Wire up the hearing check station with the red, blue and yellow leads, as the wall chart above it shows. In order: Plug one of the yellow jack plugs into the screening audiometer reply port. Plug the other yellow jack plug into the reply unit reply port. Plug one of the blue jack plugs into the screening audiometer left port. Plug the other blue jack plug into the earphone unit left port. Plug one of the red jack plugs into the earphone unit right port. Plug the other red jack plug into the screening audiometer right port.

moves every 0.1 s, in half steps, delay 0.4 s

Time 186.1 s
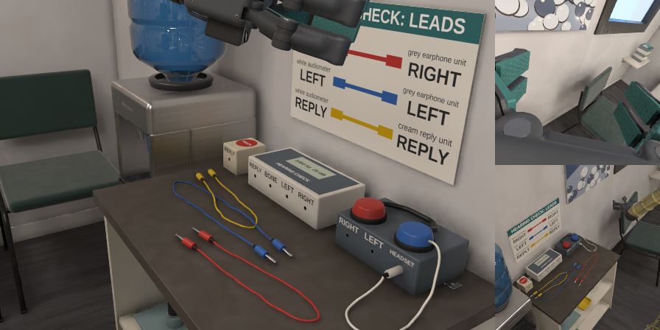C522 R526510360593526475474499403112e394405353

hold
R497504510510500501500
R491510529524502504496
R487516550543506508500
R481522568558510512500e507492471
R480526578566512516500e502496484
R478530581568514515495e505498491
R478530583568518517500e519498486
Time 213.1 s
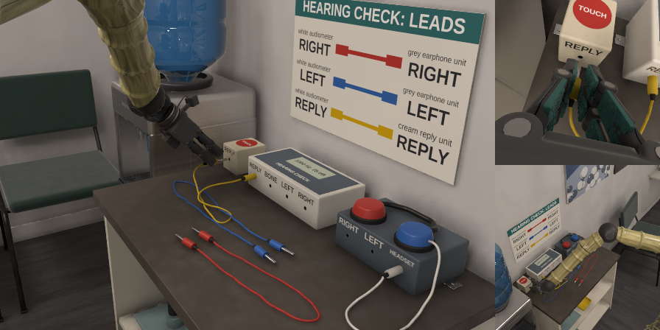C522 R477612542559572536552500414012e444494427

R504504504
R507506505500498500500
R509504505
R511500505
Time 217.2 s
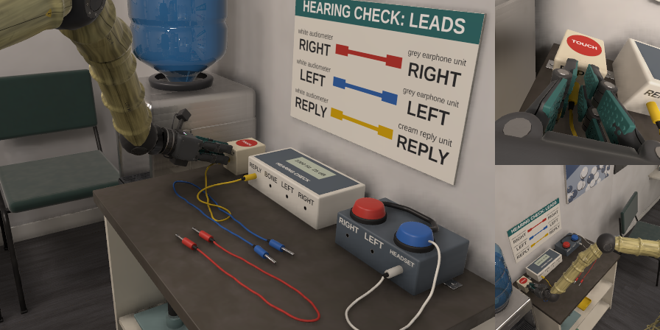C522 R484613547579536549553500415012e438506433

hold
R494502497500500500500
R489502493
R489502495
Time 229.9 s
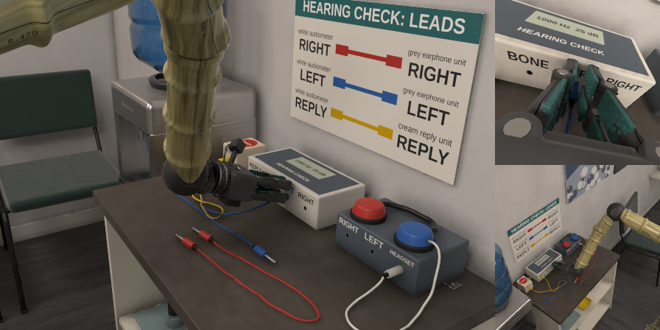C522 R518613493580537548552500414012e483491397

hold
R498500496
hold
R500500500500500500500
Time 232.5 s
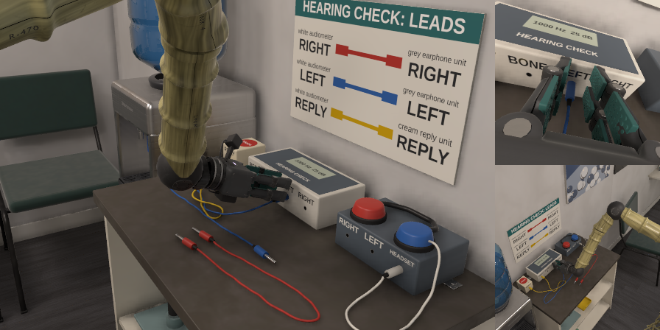C522 R515607489583538541544501410031e481486396

R480498460504560520500
R482502460504562522500
R482504460504562522504
R482506460504560520500
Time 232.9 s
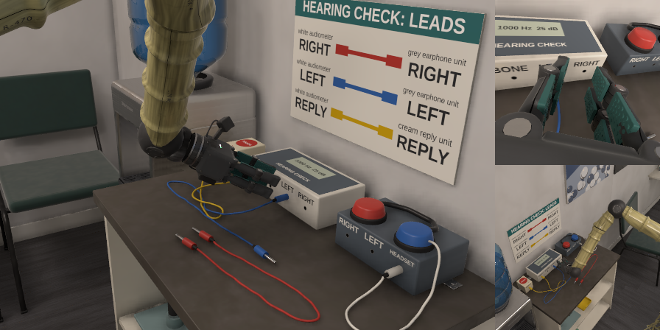C522 R509602480587549507503507400035e480485397

R482506460504560520500
R482506460504560520500
R482508464504558520503
R485510469502548516500
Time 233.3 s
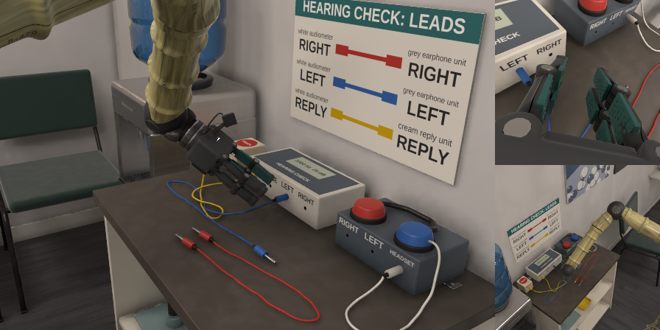C522 R505603472574561472459508409039e483490396

R490510479501536512500
R493508489501520508500
hold
hold
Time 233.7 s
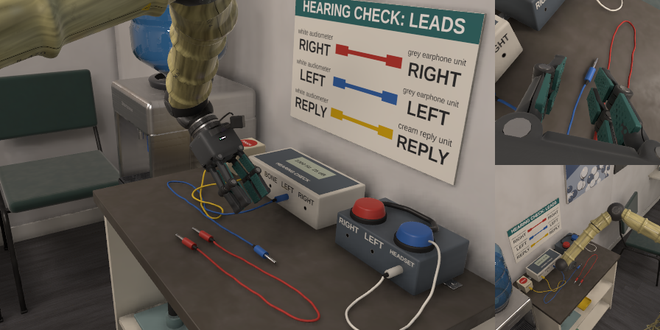C522 R501604464548571449425503434042e488496393

hold
R509514485500500498486
R519532470502502498500
R528546459
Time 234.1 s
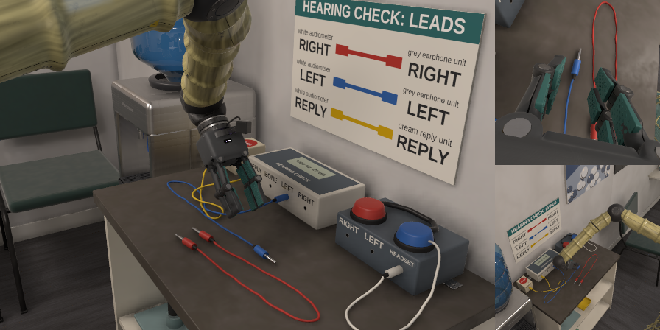C522 R500605462538573444418499443042e489498392

R532552457
R526546461500502500500
R517534472
R509516487
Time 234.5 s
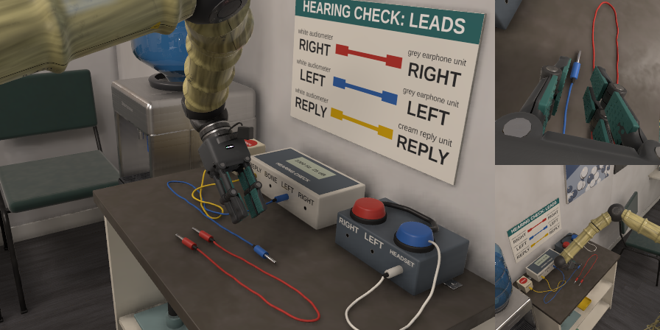C522 R502610458538573444417501444028e492500389

R502504496
hold
hold
R500502500
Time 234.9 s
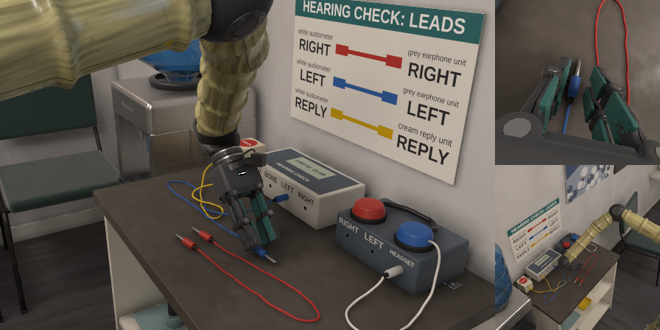C522 R507619451538573443417500445028e495503386

R500502500500500500472
hold
R498500500
hold
R500496500500498500500
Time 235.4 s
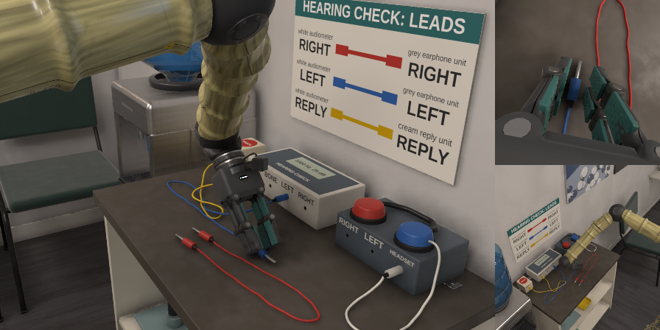C522 R508619450538573443417500445025e495503386

R500474502500492500500
R504450502500484500500
R517442492500466500500
R534450480500448498500
R546466473500440498500
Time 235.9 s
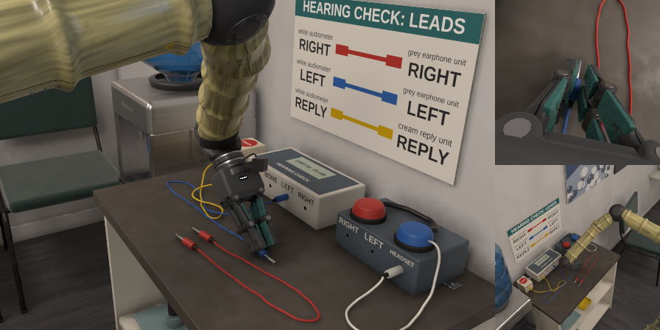C522 R508619450539573444417500444012e495502386

R549478471500438500500
R551488469500438500500
R551494467500438498500
R553498467500438498500e534484402
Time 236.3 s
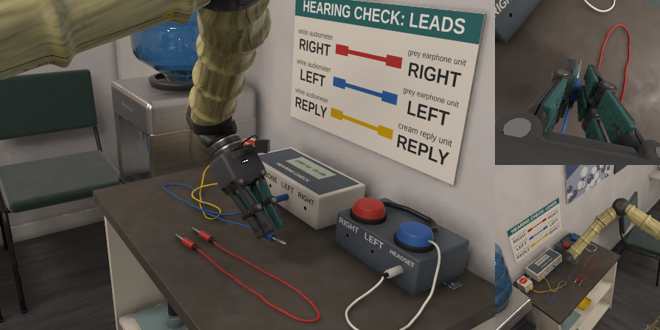C522 R513608448554573458437501422012e497490375

R553500469500438498500
R555502468500438500500
R553506469500438500500
R556512472502438500500
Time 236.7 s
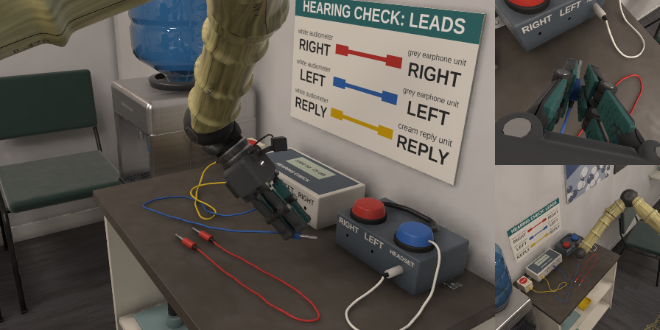C522 R524606441567573486479500402012e504484356

R556518478502440498500
R549528489500452498500
R538534498500468500500
R520524504
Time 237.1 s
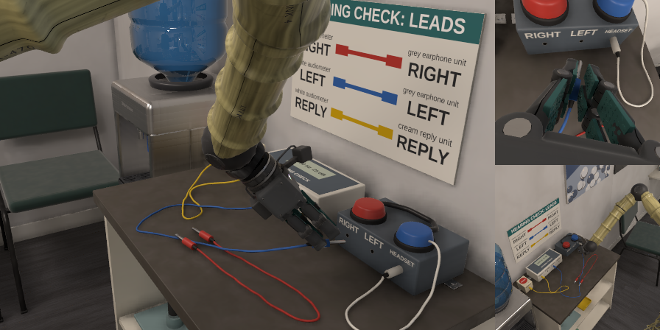C522 R536607435566573516524500403012e510484333

R506506501502496500500
hold
hold
hold
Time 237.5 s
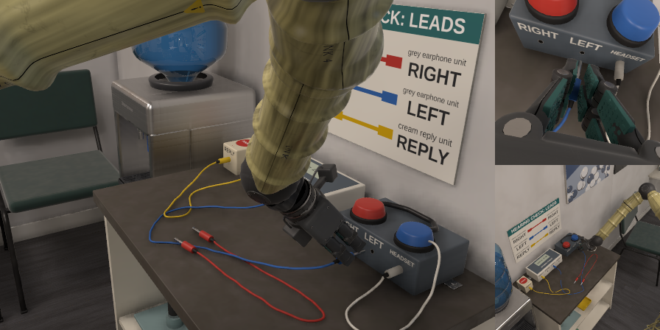C522 R546613433558573536553500415012e513488323

R500500502
R500500504
hold
R500500502
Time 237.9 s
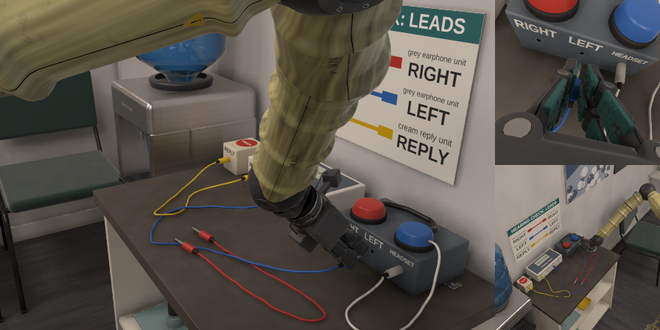C522 R546613433558573537553501415012e513489322

hold
R500498500
hold
hold
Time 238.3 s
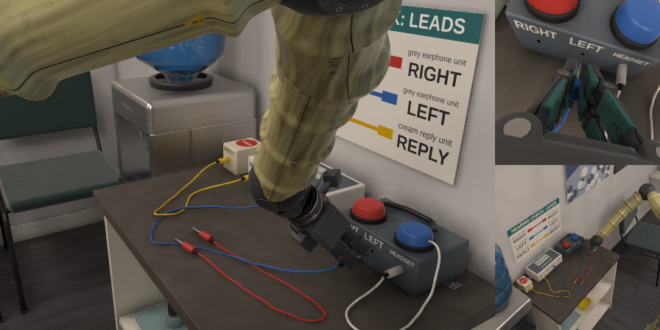C522 R546613433558573537553501415012e513489323

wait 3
R500498502
R504498504500498500500
R509498505500496500500
R511498505
R509498505
R507498507
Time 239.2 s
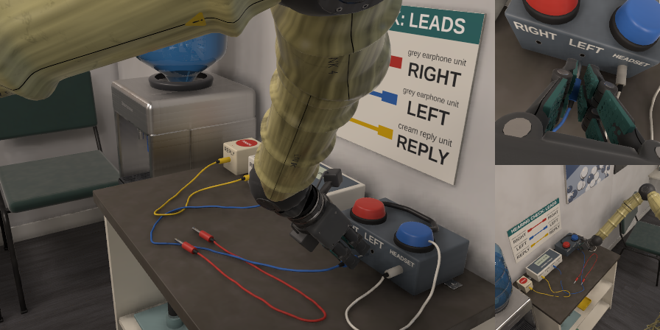C522 R547613434557573537553501415012e513489323

R509498507
R509500507
R506500503
hold
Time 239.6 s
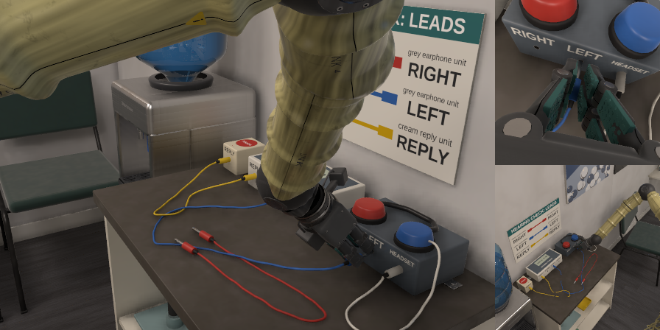C522 R549613435557573538554501416012e513489324

R500498500
hold
hold
R502498502500500498500
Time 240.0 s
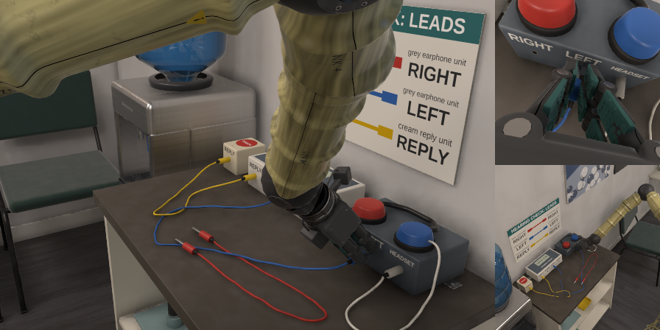C522 R550613436557573538554501416012e513489324

R504498504503500494500
R502498502510500483500
R500498500517500472500
R500500498521500466500
R498498496523502466500e513554491
R498500496523502466500
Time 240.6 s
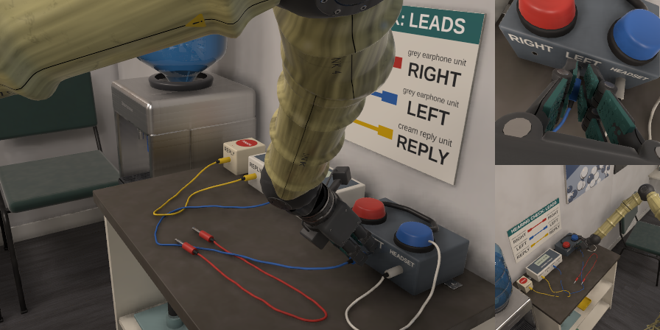C522 R550613436560569540555500416012e514492323

R498500498519500470500
R502500502512500481500
R509498505
R519498512
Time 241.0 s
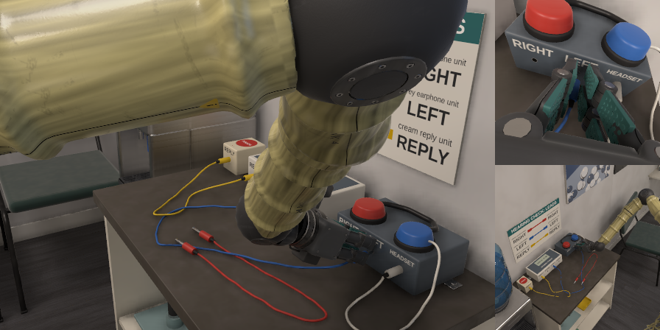C522 R549613436575545548554500416012e517503320

R523500514
R528500515
R530500517
hold
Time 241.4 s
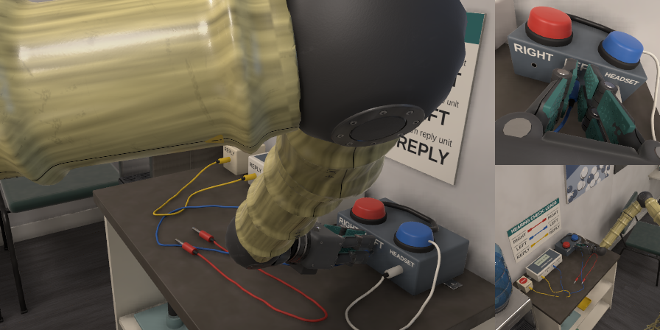C522 R550613436578537551555500416012e517507321

R515500507
hold
hold
R506500501
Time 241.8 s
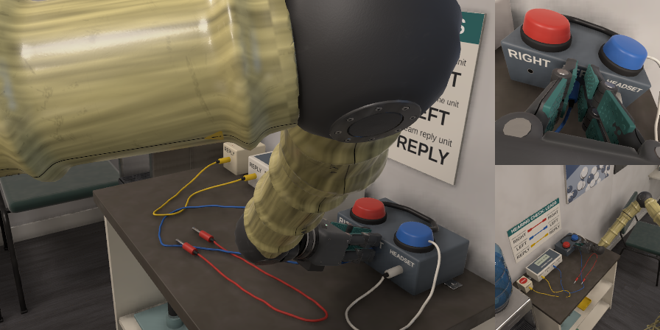C522 R553613438578538551555500416013e517507322

R498500496
R496500496
hold
hold
R498498500500500500500
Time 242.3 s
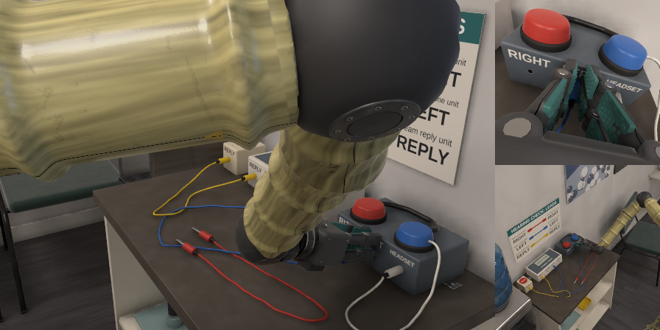C522 R553613438578537551555500416012e517507322

hold
hold
hold
R498498498500500500515
R498498496
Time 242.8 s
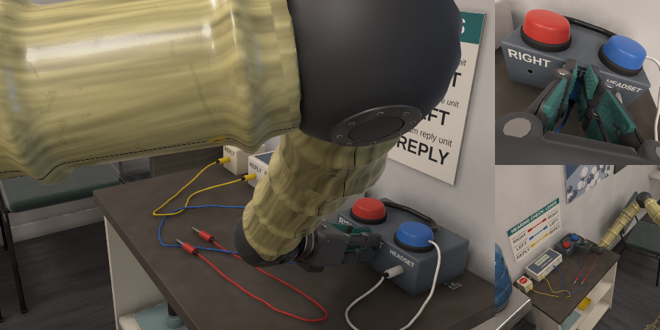C522 R552613438578536551555500416012e517507322

R500500496
hold
hold
hold
R498498500
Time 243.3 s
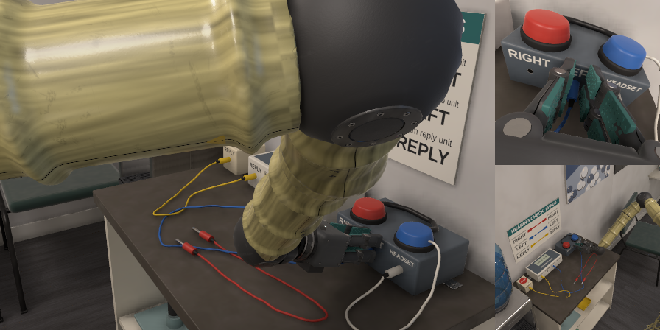C522 R552613437578536551555500416028e517507321

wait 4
R498498498
hold
hold
R498498500
hold
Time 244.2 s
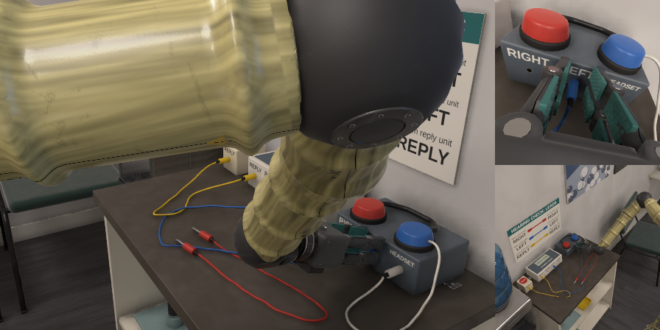C522 R552613437578536551555500416028e517507321

R498496500
R488482497498494500500
R473464493496486500503
R449456497492470501500
R430460507486454501503
R423472516482444502500
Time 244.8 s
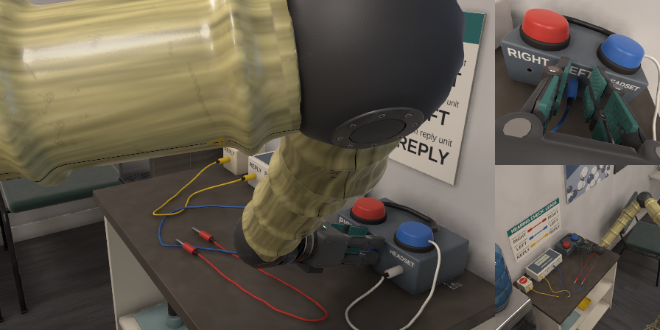C522 R552612437578536551555500416028e517506320

R424484522482440502500
R424492524482438502500e491470471
R424496522482440502504e490470485
R424498524482440502500e493476495
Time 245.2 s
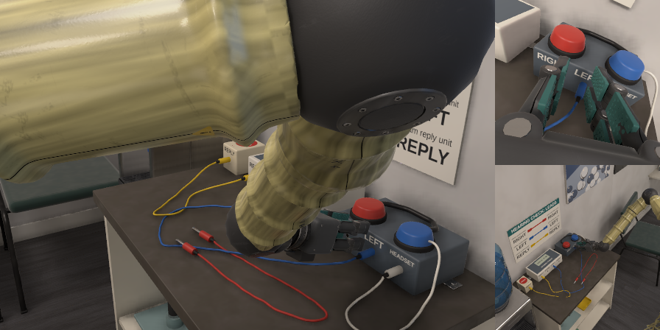C522 R541604437563541566574495433032e516499307

R426500524480438502500
R428502523480438502500
R428504523480440502503
R428504523482440502500
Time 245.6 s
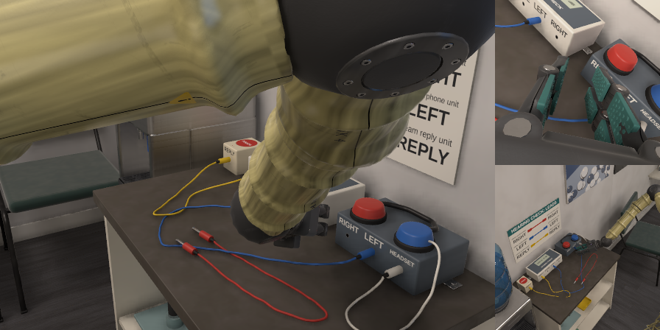C522 R525603442529552580595490472036e514494304

R428504523482440502500
R432506523480440502500
R432506523480440502503e502510562
R442506520484450502500e502514558
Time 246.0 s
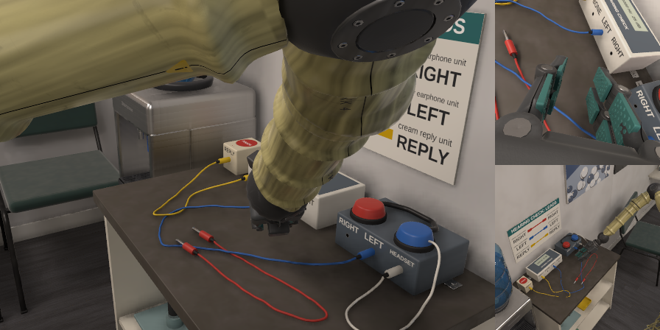C522 R510603447493563578598491516039e514492308

R457508512488462501500e501514548
R477506506494478501500e501508530
hold
hold
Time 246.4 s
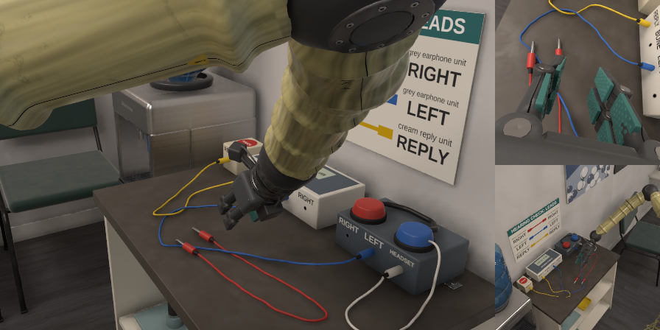C522 R495604452462572559582497557042e514494320

hold
R487516513500500500486
R477534528
R466550540
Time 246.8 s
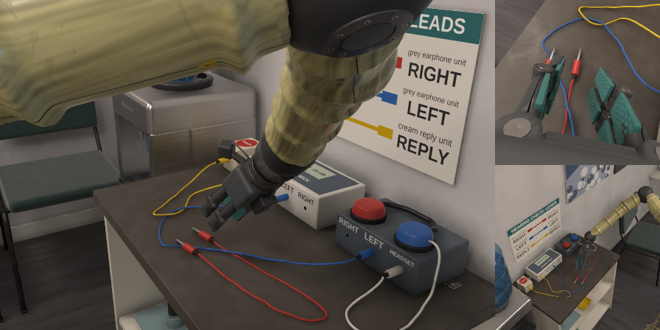C522 R491605453454573550574500567042e515495324

R462554542
R467548533500498500500
R476534524
R487518513
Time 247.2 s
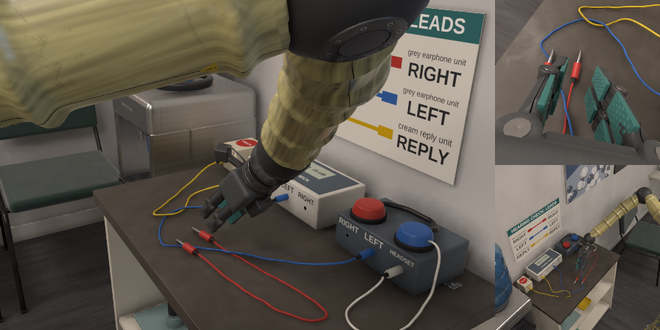C522 R488610457454573550574500568028e515498331

hold
hold
hold
R500500500500500500472
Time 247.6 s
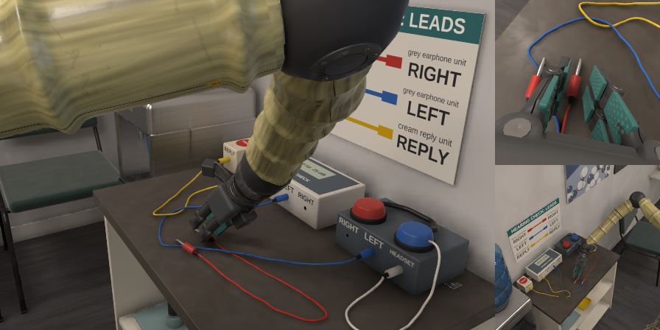C522 R482619464454573550573500568028e514502340

hold
hold
hold
R498496500500502500500
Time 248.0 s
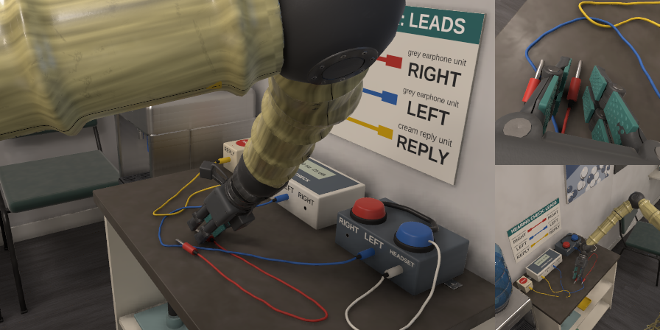C522 R481620464454573550573500568027e514502340

R504474496500508500500e498482484
R513452491500516500500e495460472
R533444485500534500500e490438465
R548450481500550500500
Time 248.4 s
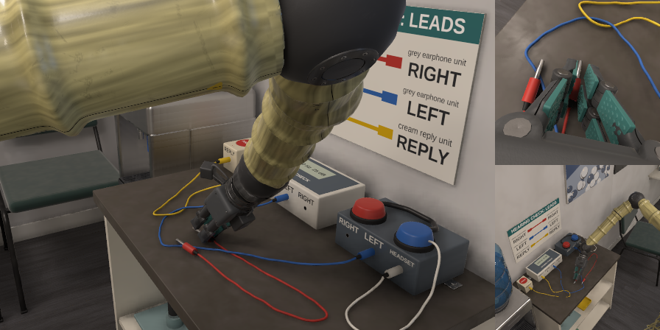C522 R482620464454573550573500568012e514502340

R558466480500558500500
R562480480498562500500
R564488479498562500500
R564492479500562500500
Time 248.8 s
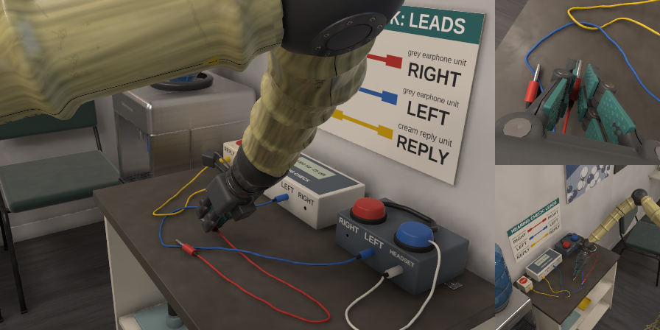C522 R487610462464573558585500553012e512490332

R564496477500562500500
R566500477498564500500
R566500479498564498500e452440567
R564504479498562498500e451448575
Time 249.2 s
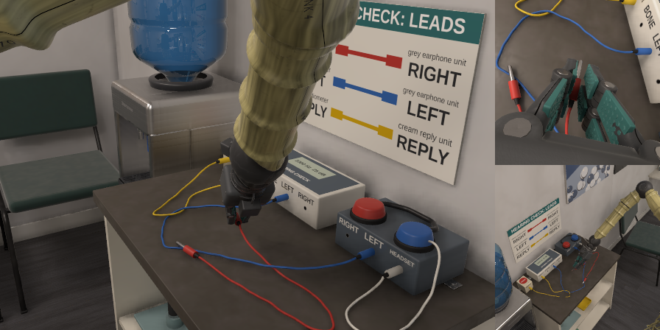C522 R501606457492573568599501511012e506475333

R566506479498562500500e450458583
R568508479498564500500
R569514483498564498500
R565520487498560498500
